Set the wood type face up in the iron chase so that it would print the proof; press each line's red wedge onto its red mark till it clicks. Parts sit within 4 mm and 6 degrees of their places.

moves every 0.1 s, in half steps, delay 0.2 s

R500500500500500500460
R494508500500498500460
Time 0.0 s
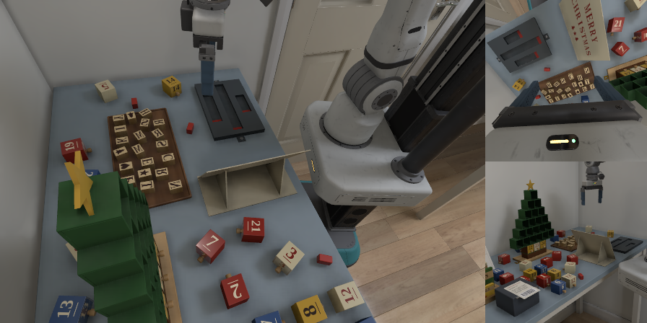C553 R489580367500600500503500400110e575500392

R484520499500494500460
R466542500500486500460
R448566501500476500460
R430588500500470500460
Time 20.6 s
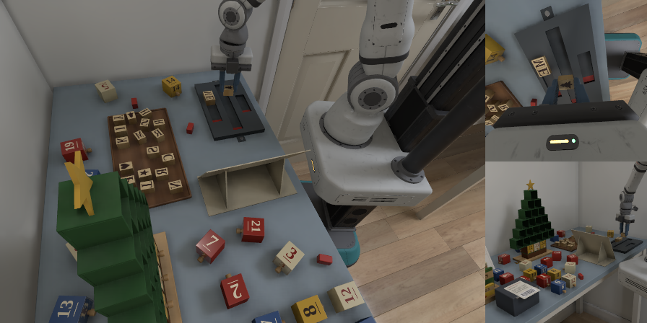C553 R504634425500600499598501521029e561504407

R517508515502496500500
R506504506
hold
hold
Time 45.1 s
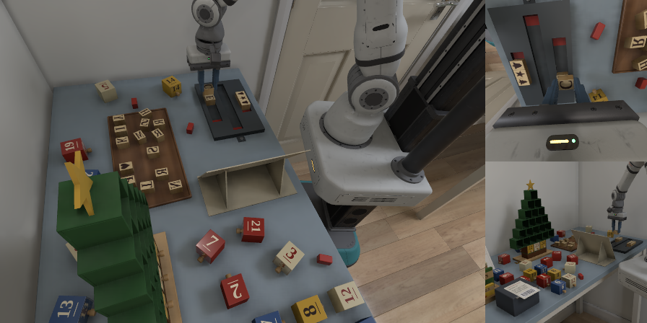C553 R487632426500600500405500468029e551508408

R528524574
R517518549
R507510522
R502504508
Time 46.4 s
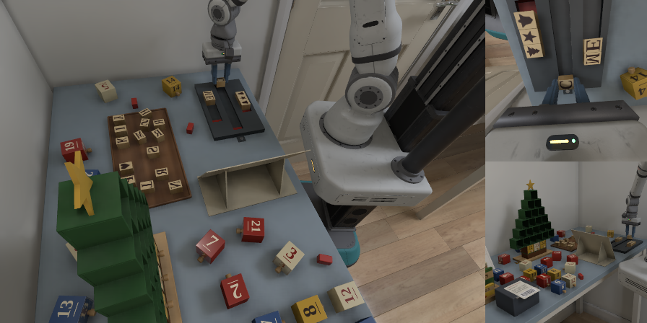C553 R493642443500600500405500468029e546512418

R498508506
R498504504
hold
hold
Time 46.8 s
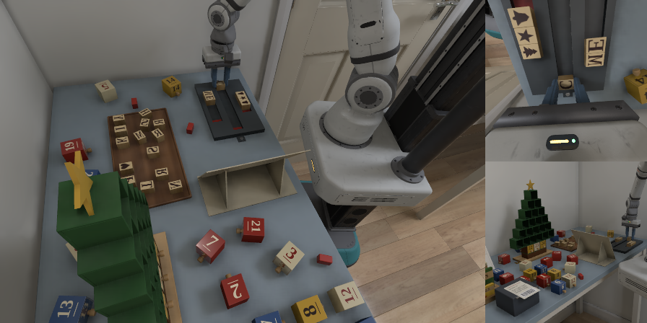C553 R493645443500600500405500468029e545513419

hold
R500500500500500500510
R500500500500500500507
hold
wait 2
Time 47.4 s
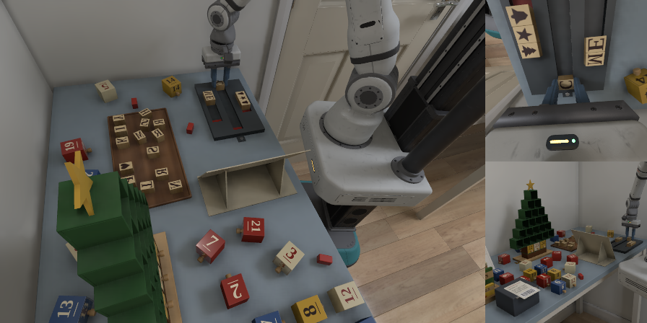C553 R493645443500600500405500468035e545513419

hold
R502494500
R502486500
R498474498
R490460493500498500500
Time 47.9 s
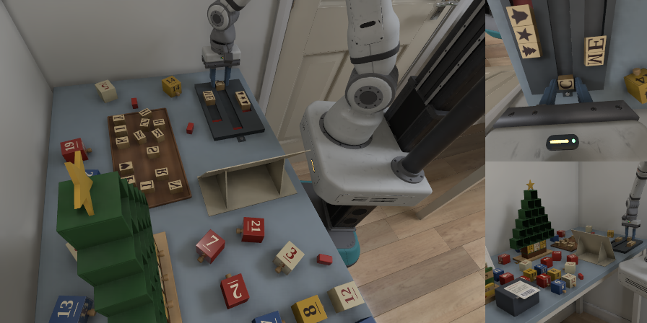C553 R493644443500600500405500468036e546512419

R473454480500492500500
R450456461500486500500
R425472442500480500500
R406486427500474500500
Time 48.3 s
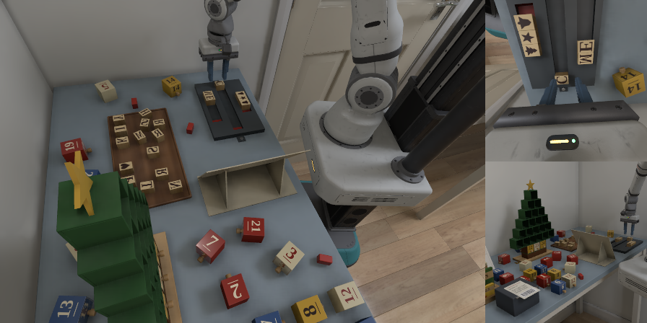C553 R488635439500600500407500463036e548510415

R398496418500470500503
R395500414500470500500
R393504414500470500500
R393508414500470502500
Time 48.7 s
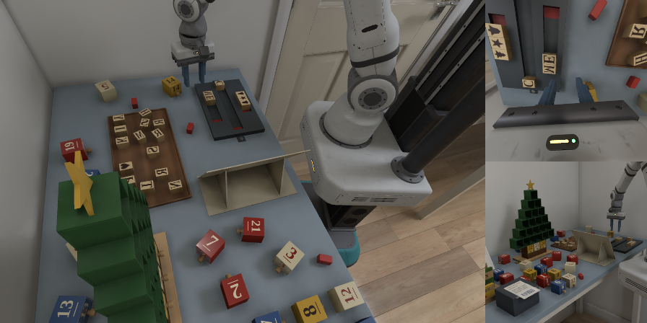C553 R469634424500600500416501446039e538515408

R398514418498472502500
R408520425498476502500
R425524442500484500500
R448522459500492502500
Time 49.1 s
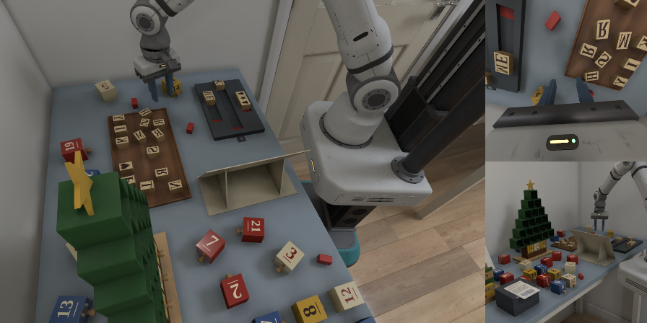C553 R450635409500600500426500432039e527522403

R473514478500496502500
R488504491
hold
hold
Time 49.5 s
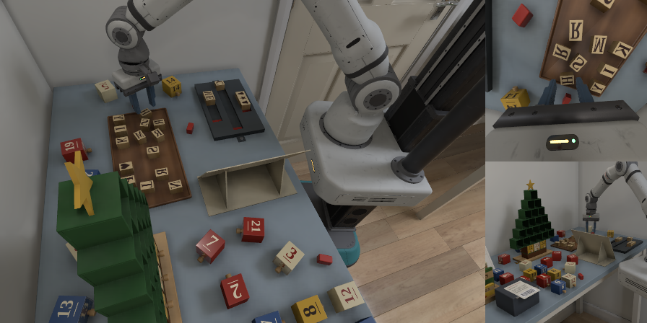C553 R441639401500600500431500428039e519530399

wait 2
R500512500
R502522500
R502528500
R500524500
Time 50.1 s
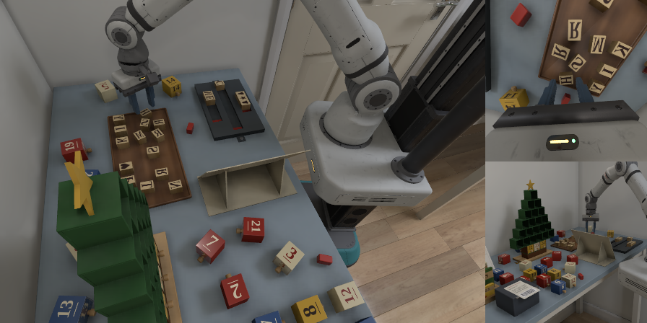C553 R441641401500600500431500428039e518531399

R500518500
R500512500500500500461
hold
hold
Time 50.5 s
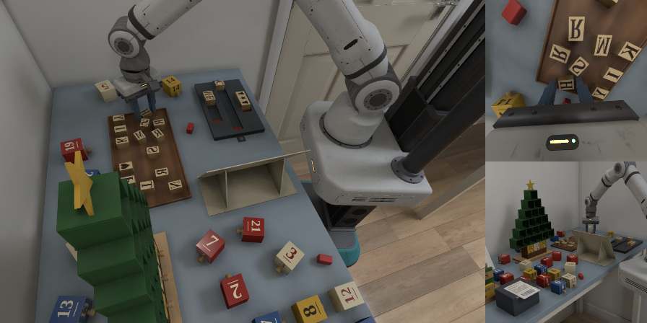C553 R441645401500600500431500428039e516532399

hold
hold
hold
R500498500
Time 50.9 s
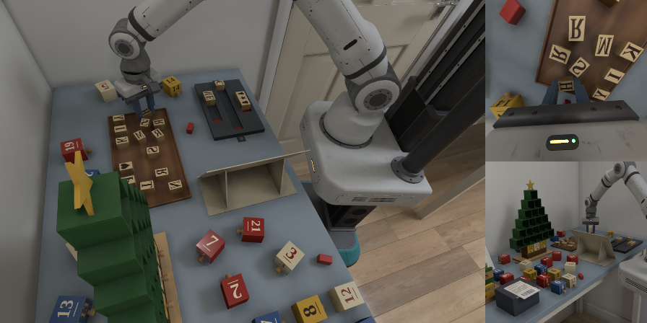C553 R441645401500600500431500428029e516532399

R500492500
R500482500
R502468500
R504456502
R514448509500504500500
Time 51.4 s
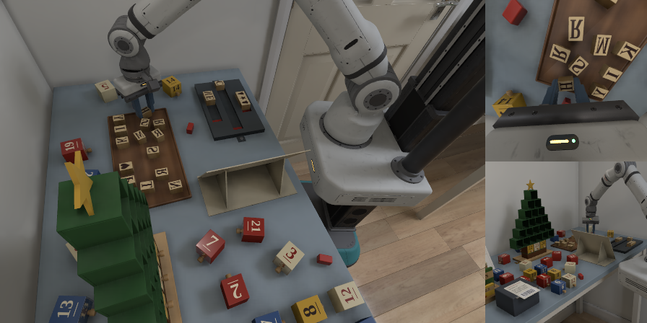C553 R441642401500600500431500428029e518531399

R529448520500508500500
R554460535498516500500
R575474548498522498500
R593486561500526498500
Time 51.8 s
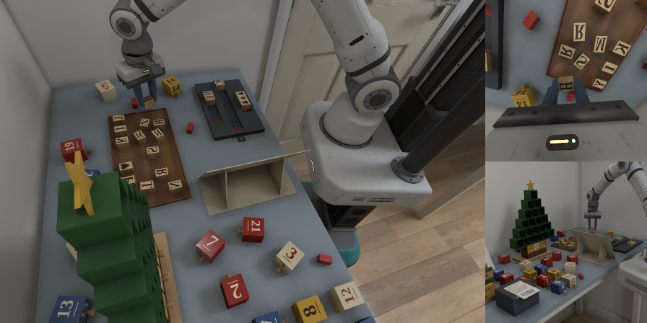C553 R446633405499600500427500432029e525524401

R602494568502528498500
R606498570500528500500
R606500570500528500500
R606506568500528500500
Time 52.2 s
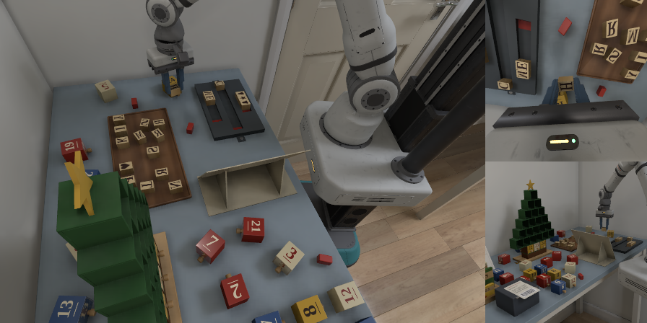C553 R466631418500600500415500447029e538514406

R602514566502526498500
R593522561500522498500
R579524553500518498500
R558522537
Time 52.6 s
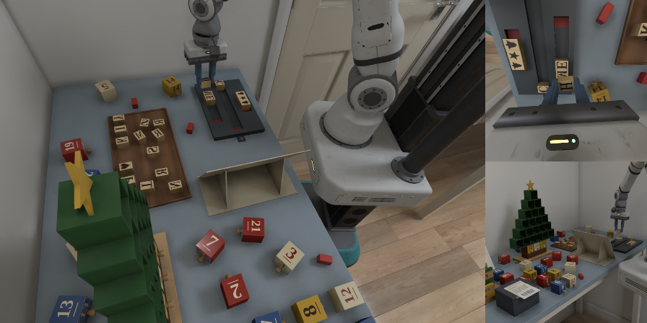C553 R487634431500600500407499463029e549509411

R537514524502504500500
R517508511502502500500
hold
R500500500
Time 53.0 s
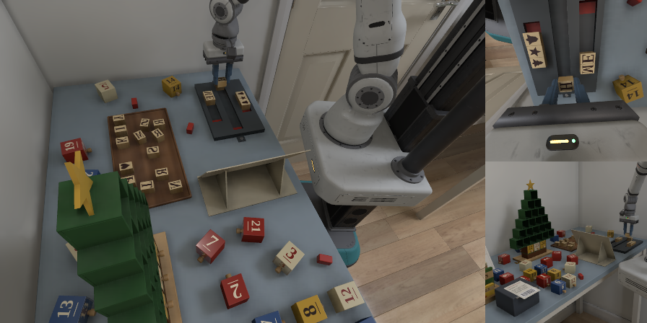C553 R495637437500600500405500468029e552508413

hold
hold
R500510500
R500522500
R500528500
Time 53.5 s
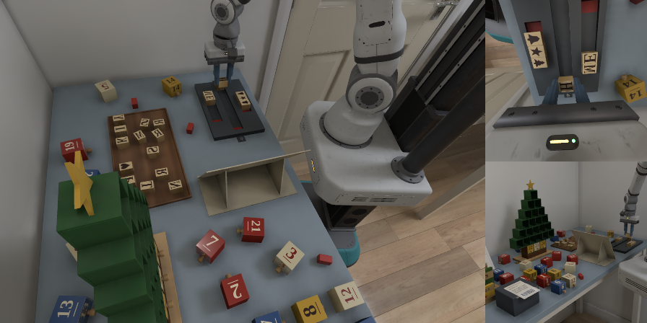C553 R495637437500600500405500468029e551508413

R500526500
R500520500
R500518500
R500514502
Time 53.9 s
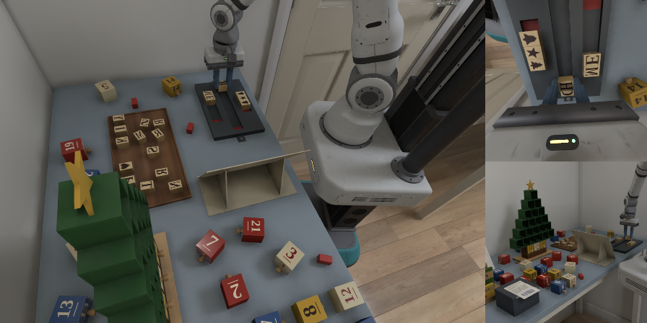C553 R495642437500600500405500468029e548510415

R500510506
hold
hold
hold
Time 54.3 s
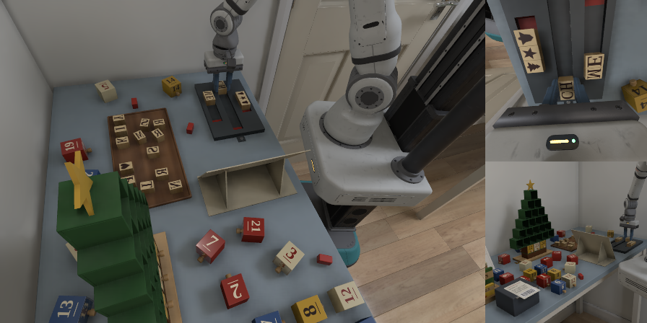C553 R495645438500600500405500468029e546511416

R500500500500500500510
R500500500500500500507
hold
hold
hold
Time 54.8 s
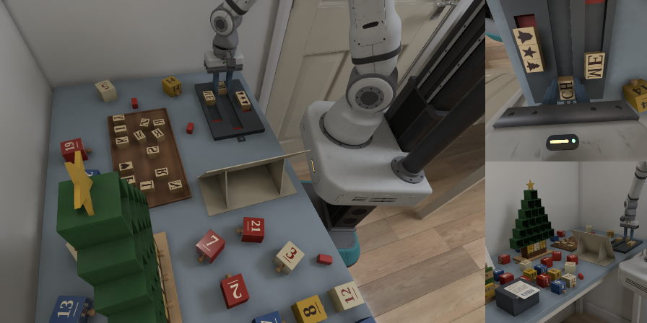C553 R495645438500600500405500468036e546512416

hold
R500494500
R500486500
R498472496
R495458490
R488454469
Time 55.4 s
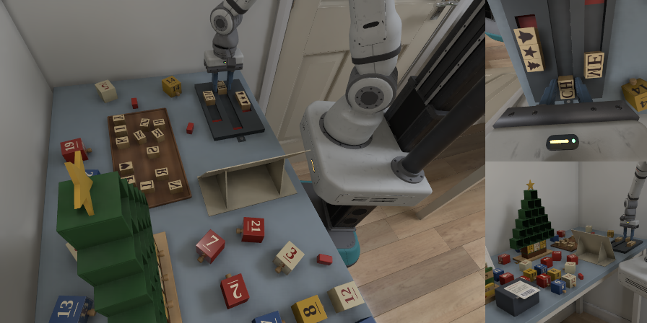C553 R495643437500600500405500468036e548510415

R477458443
R467472412
R458486387500502500500
R453496375500502500503
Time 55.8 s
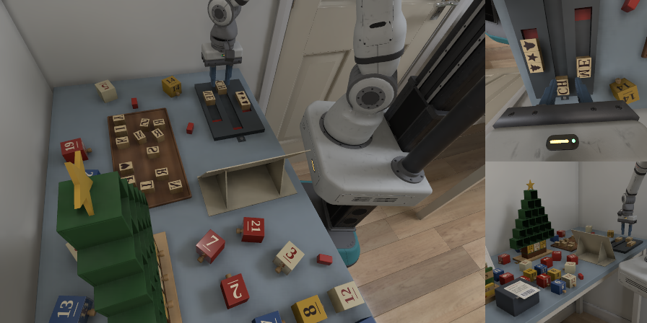C553 R492635429500600500405500468036e552508409

R451500371
R451500371
R451500371498502500500
R451502371
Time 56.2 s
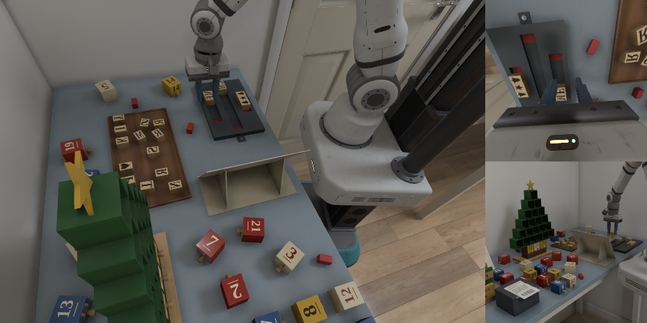C553 R483634405500600501405500469039e547509398

R451502371
R451504371
R451506371
R453514377
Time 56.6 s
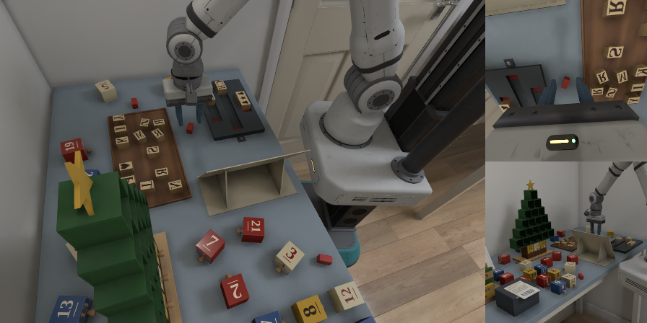C553 R473634379500600501405501470039e540513387

R456522387
R467526410498502500500
R477522439
R488514467
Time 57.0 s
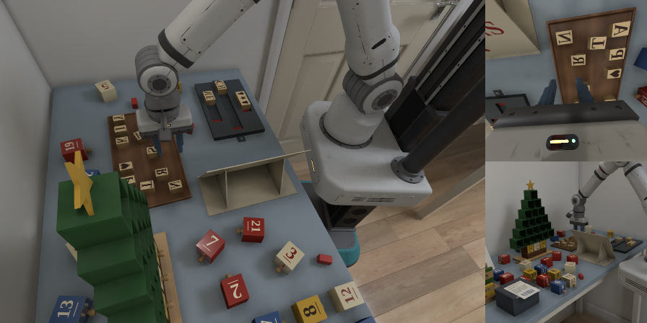C553 R464637355500600501405501470039e532521376

R495506486
R498502496
hold
hold
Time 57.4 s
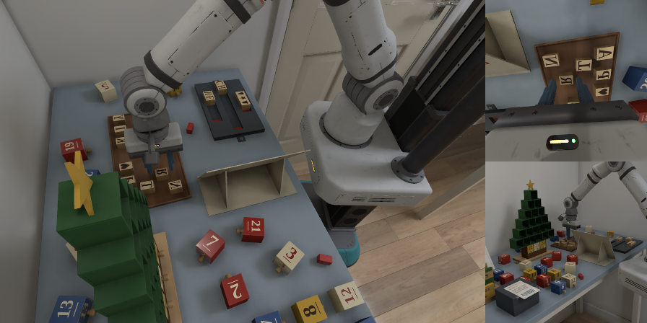C553 R461639349500600500404501471039e530523374

R500510502
R500522502
R500528502
R500524500
R502518500
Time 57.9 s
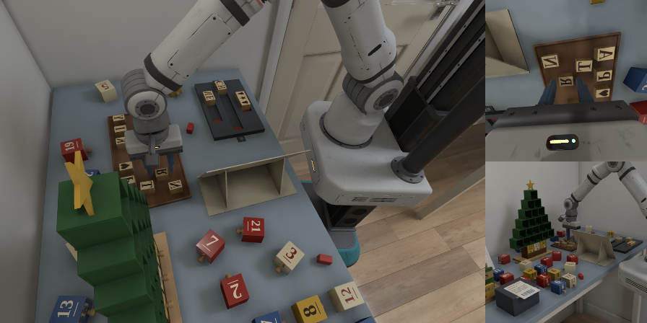C553 R461642349500600500404500471039e528525374

R502512500500500502461
hold
hold
hold
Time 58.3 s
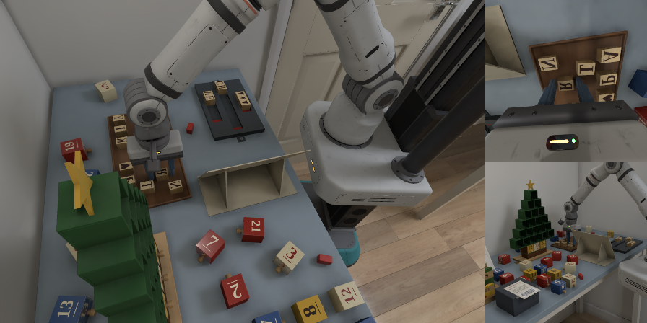C553 R461646349500600500404500471035e527526373

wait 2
R500498500
R500490500
R500480500
R500462502
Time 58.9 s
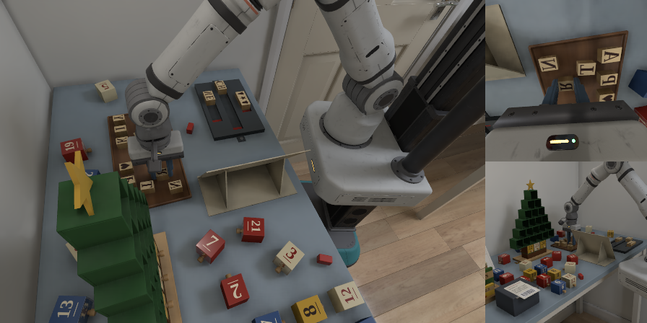C553 R461645349500600500404500471029e528525373

R504448506
R511444525
R521450547
R534466580500500498500
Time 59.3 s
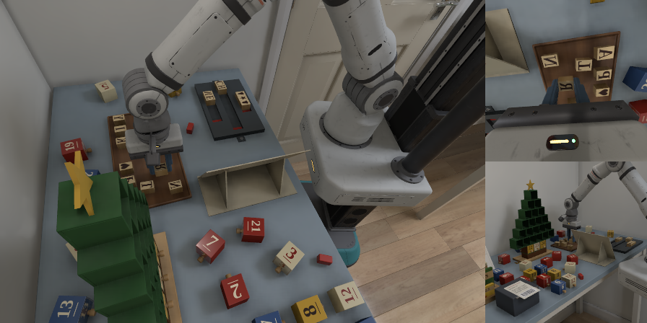C553 R462637350499600500404499471029e532521376

R544480605
R551492621
R553496625502498500500
R555500627
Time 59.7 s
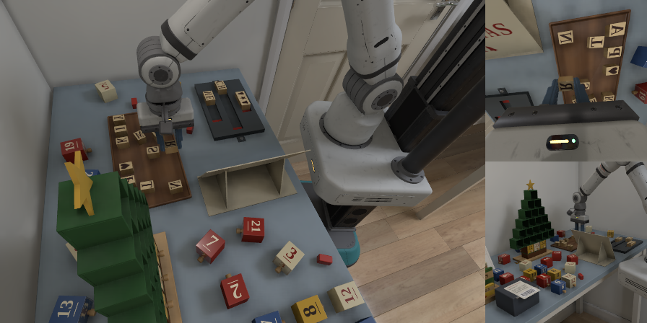C553 R469631367500600499404500471029e540513386

R555500627502498500500
R555500629
R557500629500498498500
R555504627
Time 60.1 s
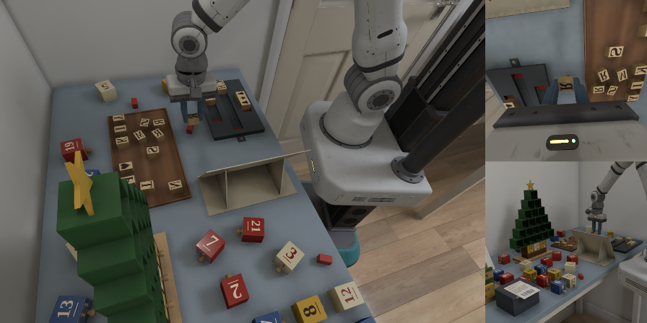C553 R480631392500600500405499470029e549508396

R553510625502498500500
R550520617
R544526603
R532524576
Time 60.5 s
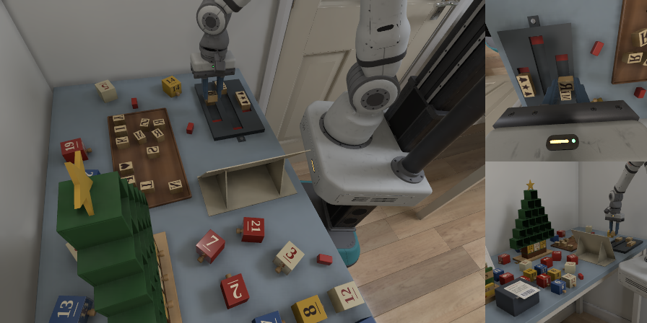C553 R491632417499600499405499469029e554506406

R519518549
R509510525
hold
hold
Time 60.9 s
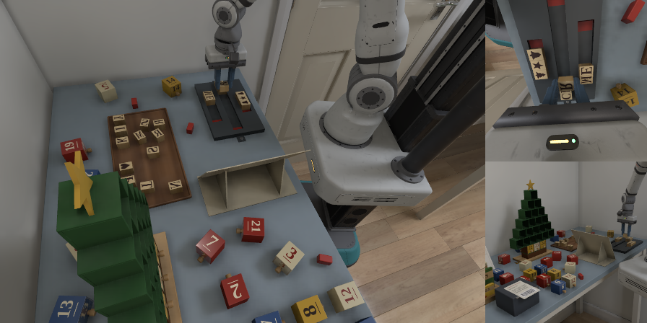C553 R497637431500600500405499469029e554507411

hold
R500512500
R500522498
R500528498
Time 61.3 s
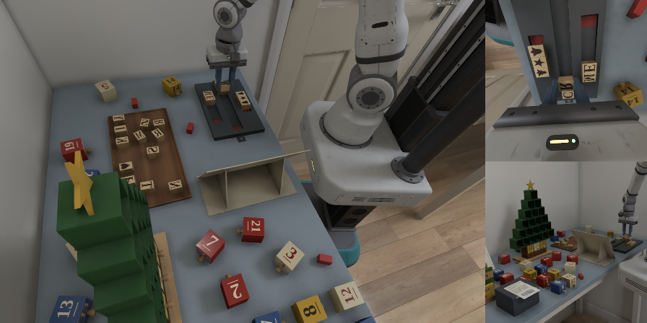C553 R497637432500600500405500469029e553507411

R500524500
R502522500
R500518500
R500514502
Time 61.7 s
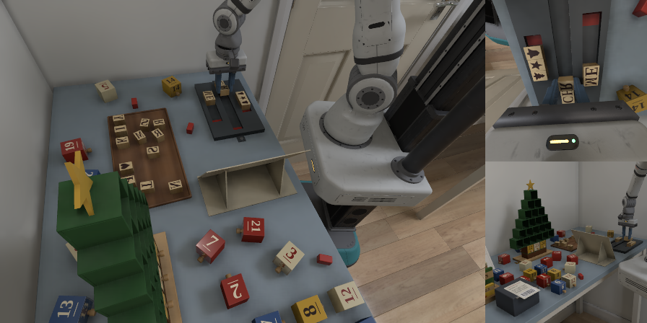C553 R497642432500600500405500469029e549509412

R498510506
hold
hold
hold
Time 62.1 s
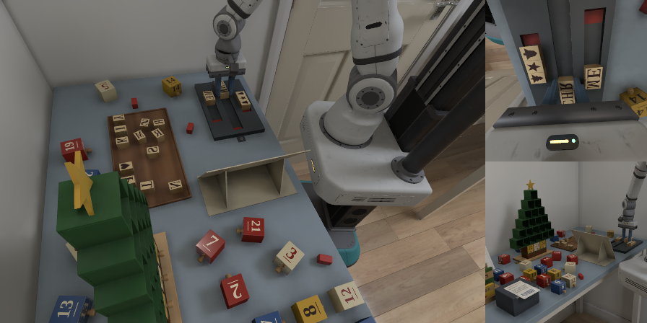C553 R497645432500600500405500469029e547510413

R500500500500500500510
R500500500500500500507
hold
hold
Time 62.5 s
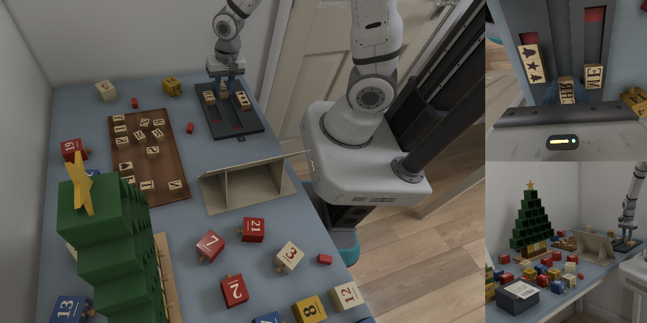C553 R497645432500600500405500469033e547510413

R502494500
R502488500
R498476498
R492462496
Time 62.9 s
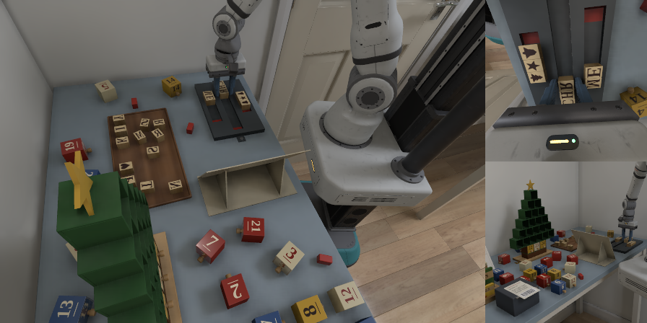C553 R497644432500600500405500469036e548510413

R479456487
R462458472
R436468454500498500500
R415482441
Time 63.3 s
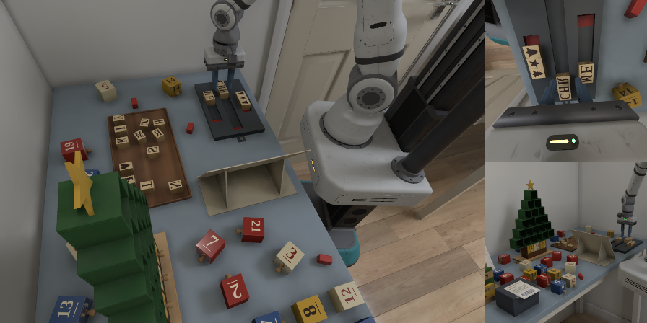C553 R493636430500600500405500469036e551508410

R402494432500498500503
R398500428
R398500424
R396500426
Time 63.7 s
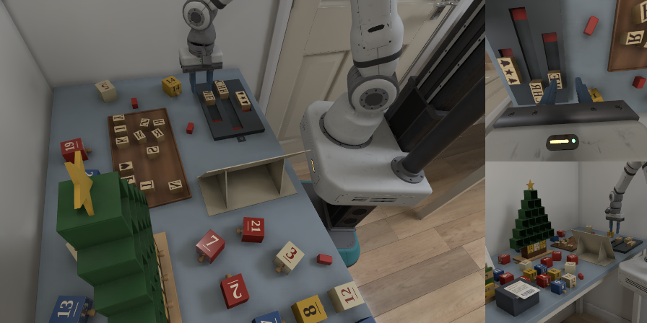C553 R475634417500600501405500467039e542512405

R396500426498498500500
R396500426
R396504426
R398510426
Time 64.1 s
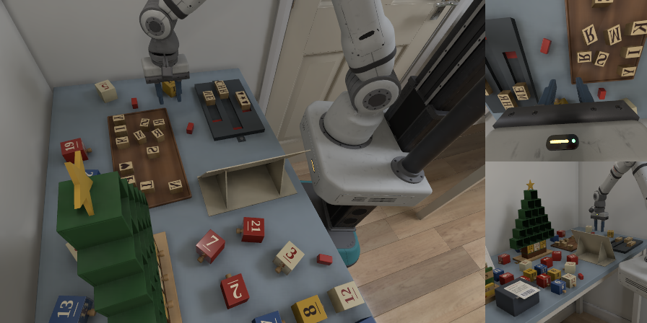C553 R454634402501600500406501467039e529521399

R404516431
R413522439
R433522452500498502500
R454520467
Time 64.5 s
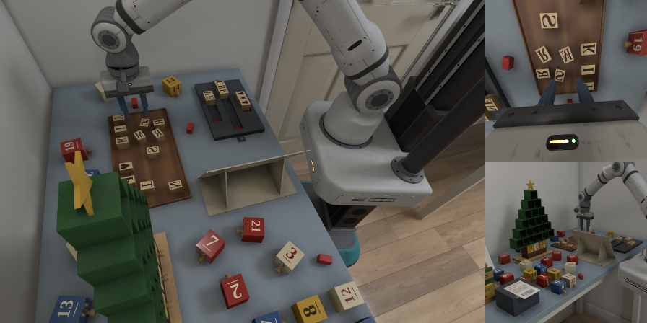C553 R434636388501600500406501467039e515534392

R475510483
R490504493
hold
hold
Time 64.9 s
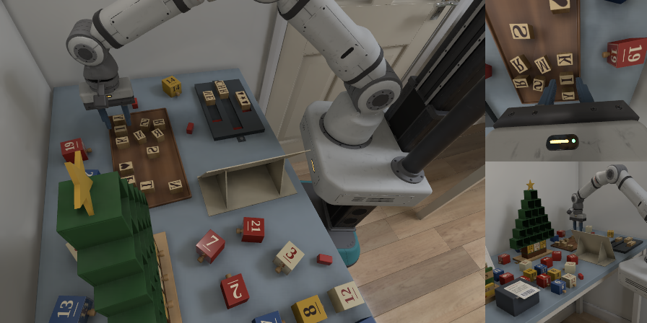C553 R428639383500600500406500466039e511540390

hold
R500510500
R500522500500502500500
R502528500
R502524500
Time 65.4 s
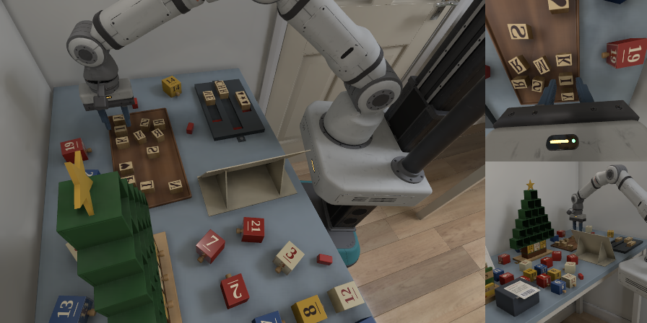C553 R428641383500600500406500466039e510540390

R500516500
R500512500500500500461
hold
hold
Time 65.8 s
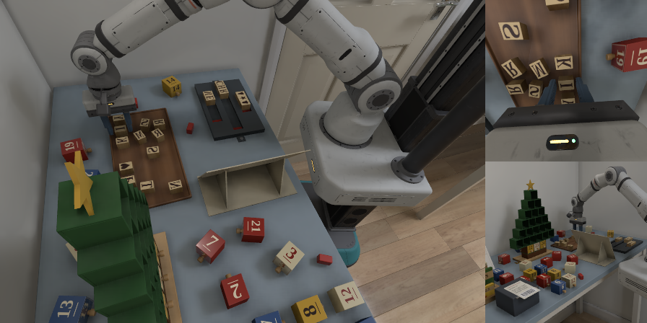C553 R428645383500600500406500467039e509542390

hold
hold
hold
R500498500
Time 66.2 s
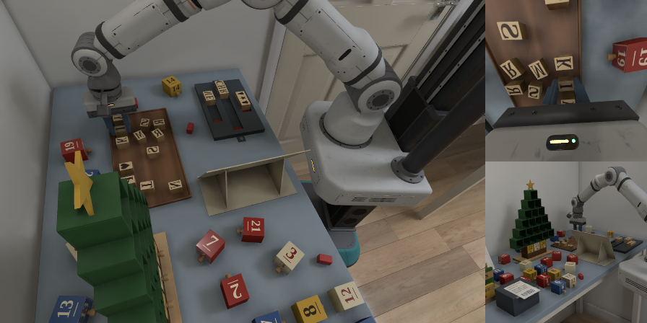C553 R428645383500600500406500467029e509542390

R500492500
R500482500
R500464500
R504450502
R517444511
R539450522
